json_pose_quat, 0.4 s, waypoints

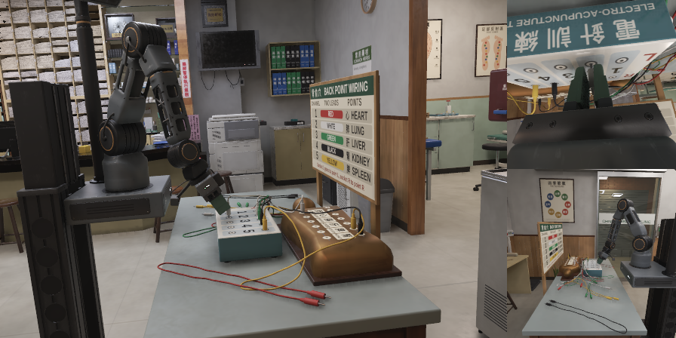R 354 -191 104, 51 6 -86, -11 99 0, 10. Base. Camera 323 -1284 390, 11 98 -16, 99 -12 -6
{"arm": {"position": [0.354, -0.191, 0.104], "rotation": [0.266, -0.050, 0.963, 0.015], "gripper": 0.010}, "base": [0.000, 0.000, 0.000]}

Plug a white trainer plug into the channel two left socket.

{"arm": {"position": [0.354, -0.191, 0.084], "rotation": [0.263, -0.050, 0.963, 0.015], "gripper": 0.000}}
